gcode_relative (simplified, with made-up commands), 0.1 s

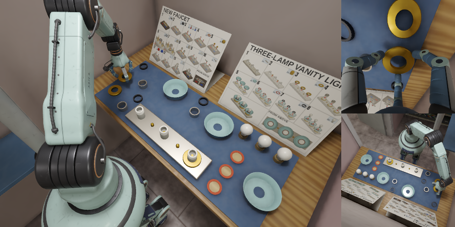R 377 429 64, 0 0 -100, 34 94 0, 69, tips 0 -42 146, 37 21 146, -37 21 146. Base. Camera 41 -279 743, 39 42 -82, 69 -72 -4

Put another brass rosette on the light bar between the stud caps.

G91 G1 X-4.7 Y-19.3 Z11.4 A0.0 B0.0 C0.0 S54.6
M100 (thumb) 0.0 -1.0 0.9
M100 (middle) -0.9 0.3 0.3
